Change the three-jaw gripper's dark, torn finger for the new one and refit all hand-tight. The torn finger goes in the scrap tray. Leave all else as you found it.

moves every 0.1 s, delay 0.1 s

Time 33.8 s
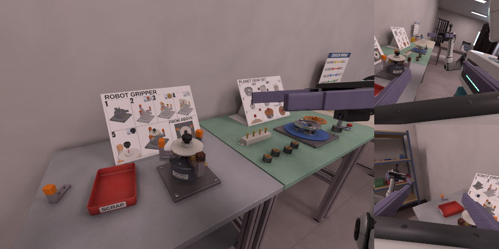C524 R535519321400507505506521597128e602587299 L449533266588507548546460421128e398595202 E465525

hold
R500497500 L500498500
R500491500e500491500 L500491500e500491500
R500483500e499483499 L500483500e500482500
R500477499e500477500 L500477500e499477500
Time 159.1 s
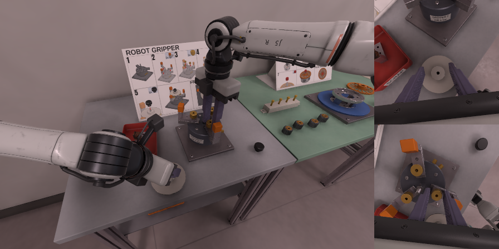C544 R521592344500600500564500423033e579521297 L487608313522586545590500456060e398540284 E499543

R500500501500442500500
R500500500500442500500
R500500500500441500500
R500500500500441500500
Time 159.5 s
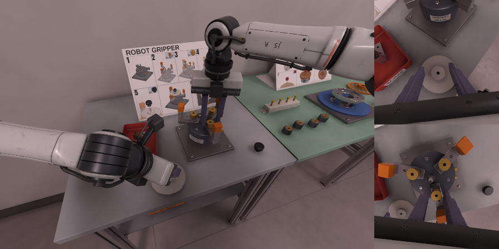C544 R521592344500600500600500501033e579524297 L487608313522586545590500456060e398540284 E499543

R500500500500442500500
R500500500500442500500e500500500
R499500500500442500500
R499500500500442500500
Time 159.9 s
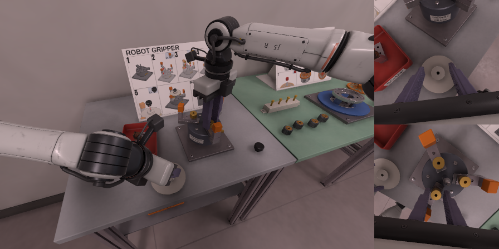C543 R521593344500600500572500570033e579527297 L487609312522586545590500455060e397541284 E499543

R500501499500442500500
R500500500500442500500
R500500500500442500500
R500500500500442500500
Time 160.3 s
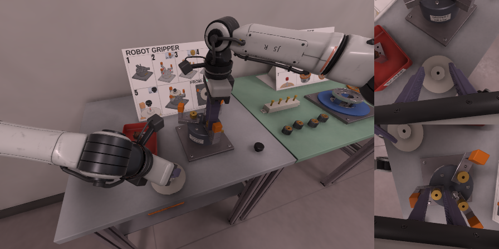C543 R520593344500600500492500600033e579528297 L487609312522586545590500455060e397541284 E499543

R501500500500442500500
R500500500500442500500
R500500500500442500500
R500500500500442499500
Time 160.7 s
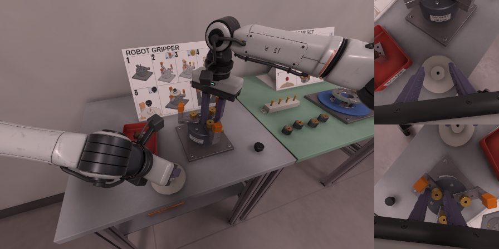C543 R520593343499600500413499549033e580530297 L487609312522586545590500455060e397541284 E499543

R500500500500442499500
R500500500500445500500
R500500500500466500500
R500500500500488500500
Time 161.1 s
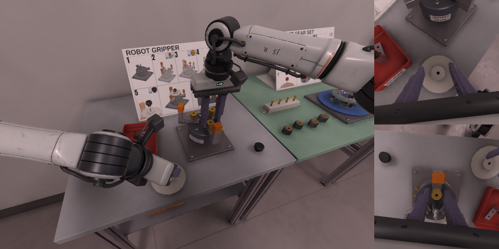C543 R521593344500600500405500470033e580531297 L487609312522586545590500455060e397541284 E499543

hold
hold
R500500500500501500467
hold
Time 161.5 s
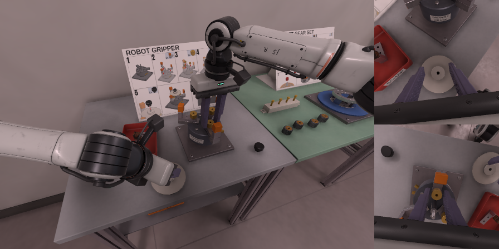C543 R521593344500600500406500466033e580532297 L487609312522586545590500455060e397541284 E499543

hold
hold
hold
hold
R500500500500503500500
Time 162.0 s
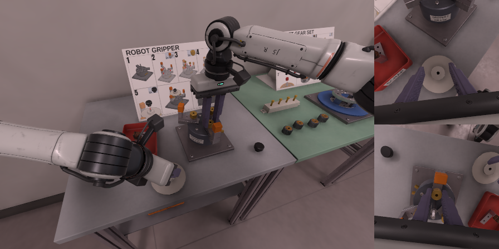C543 R520593343500600500406500466024e580532297 L487609312522586545590500455060e397541284 E499543

R500500500500523500500e499495500
R500500500500544500500
R500500500500553500500
R500500500500555500500
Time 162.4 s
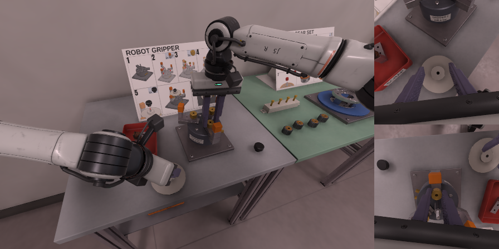C543 R520593344500600500400500500024e580530297 L487609312522586545590500455060e397541284 E499543

R500500500500556500500
R500500500500556500500
R500500500500556500500
R500500500500555500500
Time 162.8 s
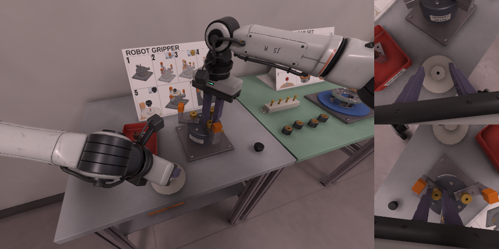C543 R520593343500600500433500574024e580529297 L487609312522586545590500455060e397541284 E499543

R500500500500555500500
R500500501500556500500e499494499
R500500501500556500500
R500500501500556500500
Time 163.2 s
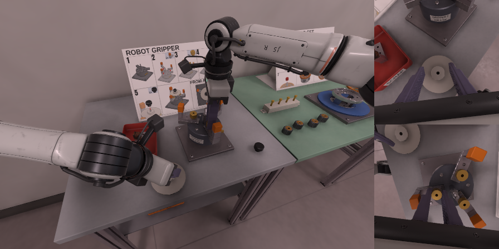C543 R520593343500600500510500600024e579528297 L487609312522586545590500455060e397541284 E499543

R500500501500555501500
R500500501500555501500
R500500501500556500500
R500500501500556500500
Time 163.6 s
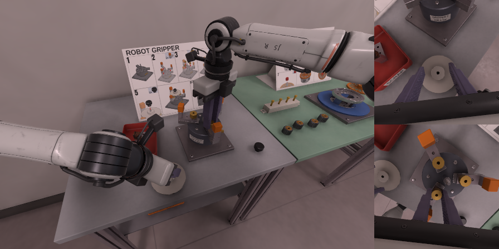C543 R521593343500600500580500560024e579527297 L487609312522586545590500455060e397541284 E499543

R500500501500556500500
R500500501500554500500e500493498
R500500501500548500500
R500500501500541500500
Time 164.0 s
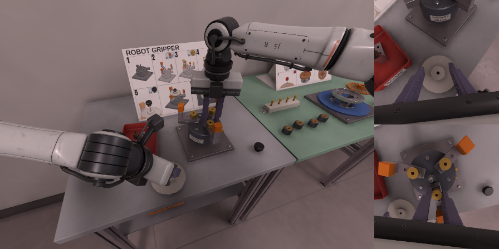C543 R520593343500600500598500481024e579525296 L487609312522586545590500455060e397541284 E499543

R500500501500538500500
R500500501500538500500
R501500501500538500500
R500500500500536500500
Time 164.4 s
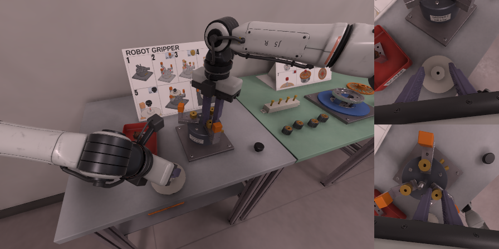C543 R520593343500600500576500435024e579523296 L487609312522586545590500455060e397541284 E499543

R500500500500523500500
hold
hold
hold
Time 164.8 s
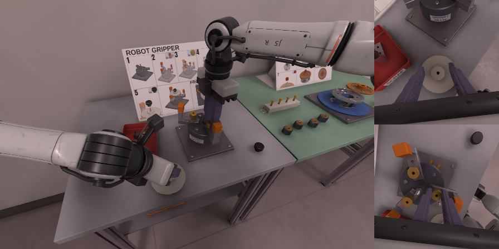C543 R521593344500600500544500410024e579522296 L487609312522586545590500455060e397541284 E499543

R500500500500501500510
R500500500500501500509
hold
hold
R500496500 L500503500
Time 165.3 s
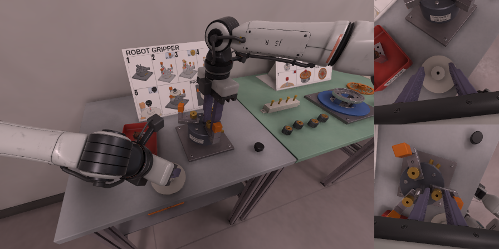C543 R521593344500600500544500410034e579522296 L487609312522586545590500455060e397541284 E499543

R500490500 L500507500
R499484500 L500512500
R499481500 L500516500
R501480500500498500500 L500517500
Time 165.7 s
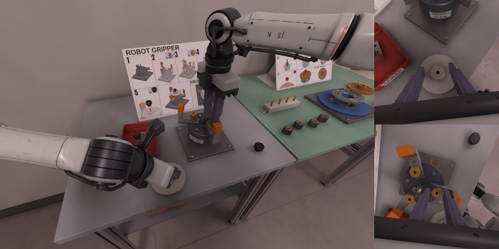C543 R520588344500600500543500410033e578521296 L487613312522586545590500456060e397543284 E499543

R503480500500494500500 L501514500
R511484499500487500500 L501509500
R522493498500476500500
R532502497500466500500
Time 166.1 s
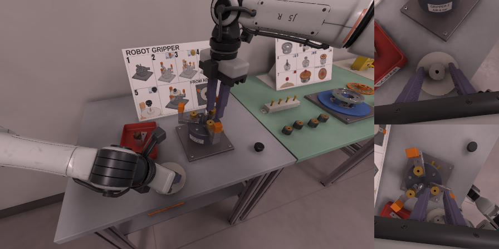C543 R522580346500600500553500415033e580516297 L487617314522586545590500456060e398545286 E499543

R539510496500460500500
R542516496500457500500
R541519496500455500500
R540521496500455500500e530511487
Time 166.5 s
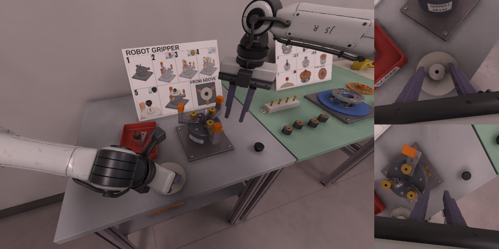C543 R541586342499600500594501465033e594521290 L487618312522586545590500455060e398547284 E499543

R539523496500455499500
R537525496500455499500
R536527497500455500500
R532527498500458500500
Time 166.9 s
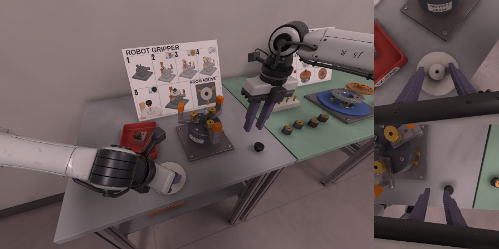C544 R557595341500600500595500532033e606526286 L487617313522586545590500456060e398546284 E499543

R525527498500463500500
R516523498500471499500
R509517499500480499500
R504510500500489500500
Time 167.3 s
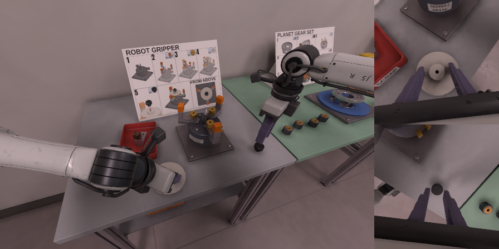C544 R567605340500600500568500574033e613532281 L487617313522586545590500456060e398545284 E499543

R501505500500496500500
R500501500500499500500
hold
hold
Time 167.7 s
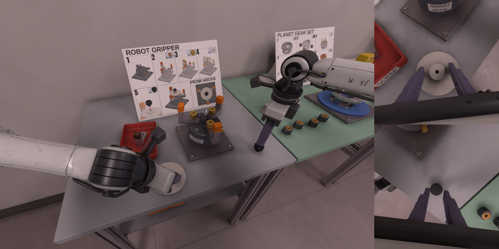C544 R568607340500600500562500578033e614533281 L487617313522586545590500456060e398546284 E499543

R500499500500500500521 L500500499500500500460
L500500499500500500460
L500500500500500500460
L500501500500500500460
L500500500500500500490
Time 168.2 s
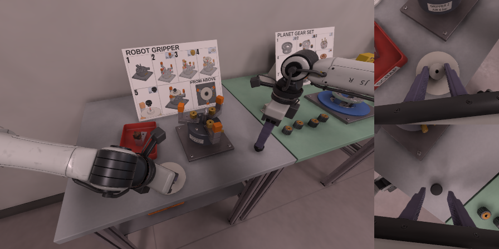C544 R568607340500600500562500578054e614533281 L487617313522586545590500456039e398546284 E499543

L500500500500500500490
R500502500 L500496500500500500490
R499505500 L500488500e498491500
R499507500 L501475502e499481501
R500507500 L503462504500501500500
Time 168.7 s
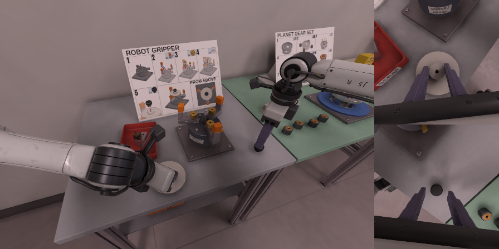C543 R567610339500600500563500578054e613535280 L487615312522586545590500455039e398546284 E499543

R500508500 L506452508
R500508500 L510445514500501500500
R500511500 L516446521e512468505
R500514500 L521450529500501500500
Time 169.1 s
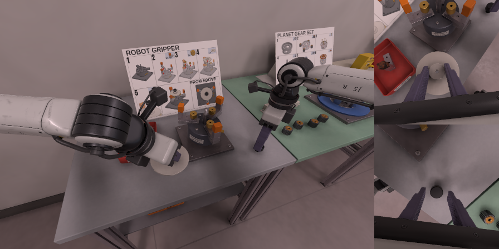C543 R567613339500600500563500578054e613536280 L490593317523587545589500454039e399534285 E499543

R500516500 L527458536500502500500
R500515500 L531466542
R501511500 L533475546501501499500
L535484549501501499500
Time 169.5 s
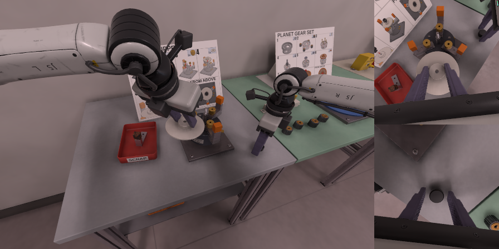C544 R567618340500600500562500578054e613538282 L502575334523587543588500453039e411523290 E499543

L534494548
L531503543502501500500
L522510532
R499500500 L511515517502501499500
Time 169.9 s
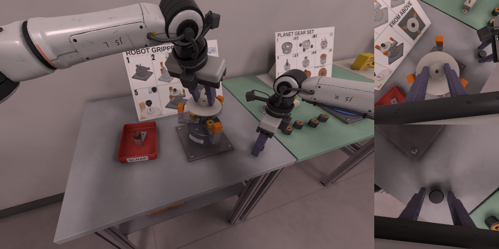C544 R567619340500600500562500578054e613538282 L516573353524587543587500451039e429523295 E499543

L503513506
L499507502
hold
L500501500
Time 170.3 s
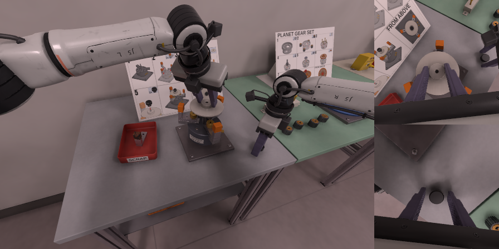C543 R566619343500600500563500578054e611538285 L517577359525586544587500450039e431526300 E499543

hold
L499501499
L499503499
L499504499
L500504500
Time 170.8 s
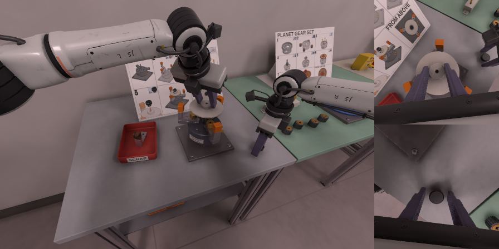C544 R567619340500600500562500578054e613538282 L518578356525586544587500451039e432526296 E499543

L500505500
L500507500
L500508500
L500508500
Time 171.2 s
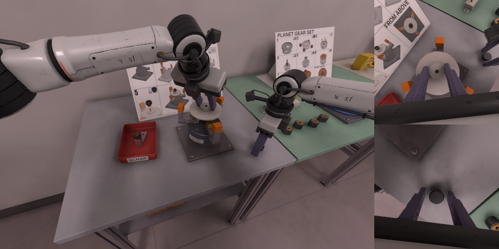C544 R567619340500600500562500578054e613538282 L518581356525586544587500451039e432528297 E499543

L500509499
L500509499
L500507500
hold
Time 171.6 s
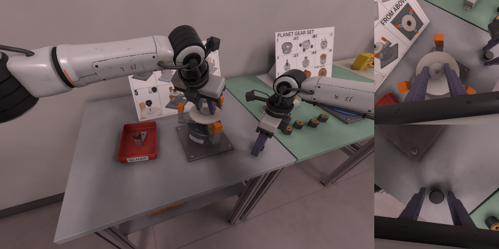C544 R567619340500600500562500578054e613538282 L518584355525586544587500451039e432530297 E499543

hold
hold
R500500500500500500460 L500502500499500500531
R500500500500500500460
R500500500500500500460
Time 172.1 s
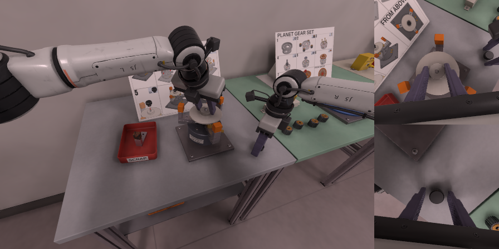C543 R567620339500600500563500578054e613540281 L518586355525586543587500450039e431531297 E499543

hold
R500500501500500500467
hold
R500500500 L500500500
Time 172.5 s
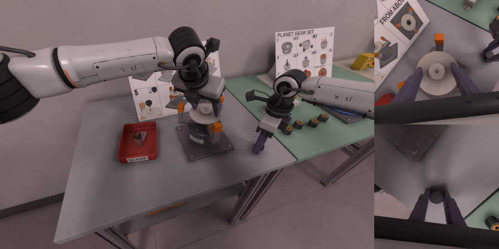C544 R567619340500600500562500578032e613538282 L518585355525587543587499451070e432530297 E499543

hold
R500497500500499500500 L500496500
R500491500500497500500 L499489500500499500500
R499482500500489500500 L492482497500498501500
R497475501500478500500e499486500 L480478491500496501500
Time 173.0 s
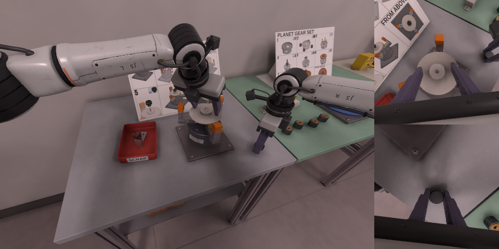C544 R567617340500600500561500579032e613537282 L518583355525587543587499451070e432529297 E499543

R493468502500469500500 L465477485499493500500
R487464503499462500500 L452479479498491500500e459484487
R481463505499457499500 L445483476498491501500e454486483
R476464507500455499500 L442487474498490501500e454491480
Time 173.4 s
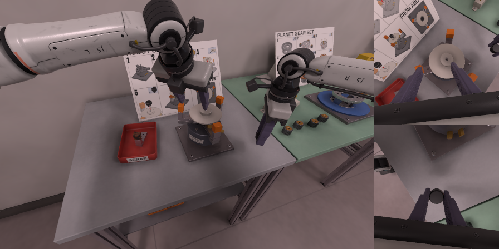C543 R564606340499600500522500598032e611533281 L504575349521587545591499459070e420524293 E499543

R472467508500456500500 L441490474498490501500e453495476
R469470509500456500500 L440492474499490501500e453497472
R467474510500455500500 L442494475499490501500
R464476510500455500500 L447497476498491501500
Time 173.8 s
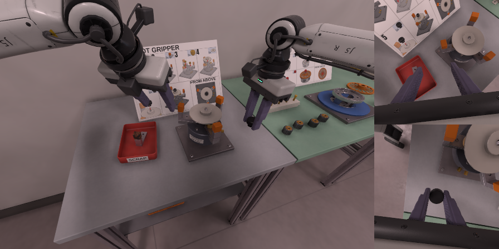C544 R552589344500600500456500590032e602526288 L479568338513587547596500473070e399520283 E499543

R463480510500456500500 L458502481498493501500
R462482511501456500500 L471505487499495501500
R462485512501456500500 L484505493
R461487512500456500500 L493502498499499500500
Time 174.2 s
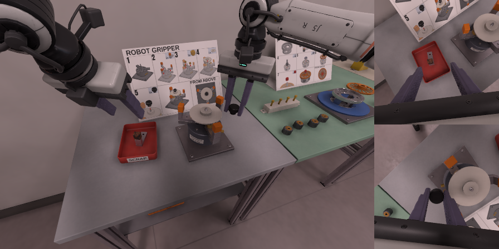C543 R536580350500600500409500542032e587523296 L460568331508588547599500483070e386522273 E499543

R463491511500459500500
R467496509501464500500 L500500500
R477503507501474501500
R488509504501486501500
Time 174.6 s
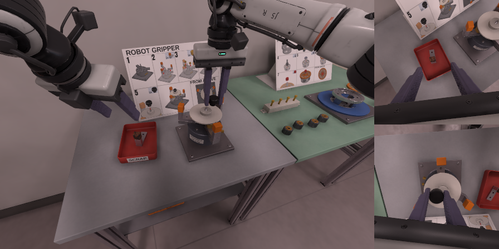C543 R520576354500600499402500482032e570522300 L458569330508588546599500484070e385523272 E499543

R496510502500494500500
R500505500500498500500
R500501500
hold
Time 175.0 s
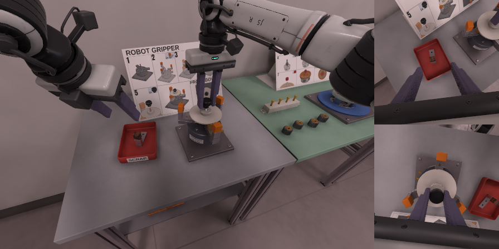C543 R517581353500600500405500470032e567525298 L458570328508588546599500484070e384524270 E499543

R500500500
R500501500500501500500
R500503499
R500505499500501500500
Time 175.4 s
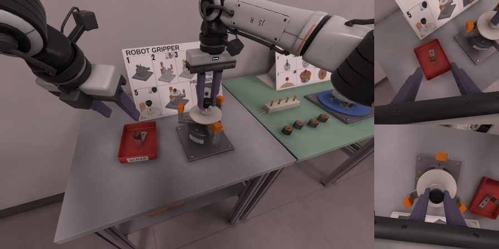C543 R517581353500600500404500471032e567525298 L459570328508588546599500484070e384524270 E499543

R500505500500501500500
R500504501
hold
R500501500
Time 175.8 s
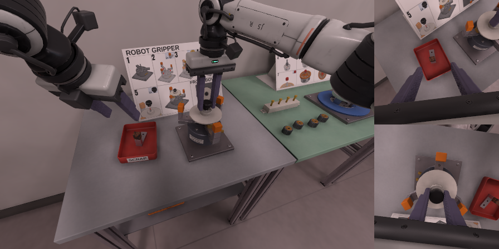C543 R517583353500600500404500471032e567526298 L458570328508588546599500484070e384524271 E499543

hold
hold
R500501500500525500500
R500501500500550500500
R500501500500559500500
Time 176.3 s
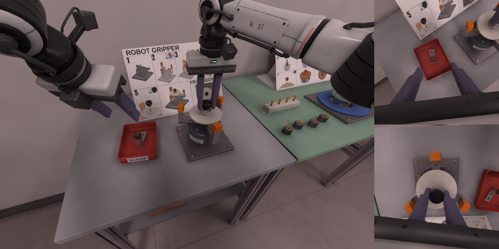C543 R517583353500600500400500497032e567526298 L458570328508588546599500484070e384524271 E499543

R500501500500559500500
R501501500500559500500
R501501500500559500500e501495499
R501501500500559500500
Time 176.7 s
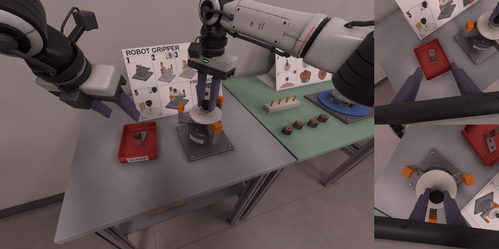C543 R517583353500600500434500575032e568525298 L458570328508588546599500484070e384524271 E499543

R501501500500559500500
R501501500500559500500
R501501500500560500500
R501501500500560500500
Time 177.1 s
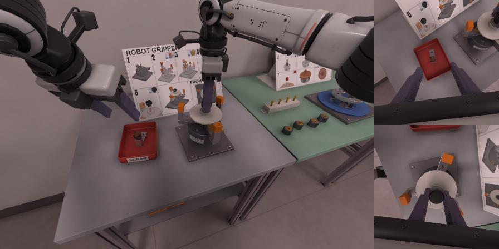C543 R517583353500600500517500599032e568523298 L459570328508588546599500484070e384524270 E499543

R501501499500559500500
R501501499500559500500
R501501499500559500500
R501501499500559500500
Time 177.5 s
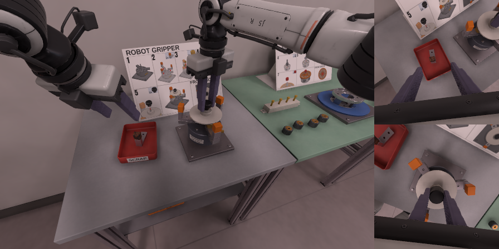C543 R517583353500600500588500548032e567522297 L459570328508588546599500484070e384524270 E499543

R501501499500559500500e500494498 L500500500
R500501499500559500500
R500501499500560500500
R500501499500560500500
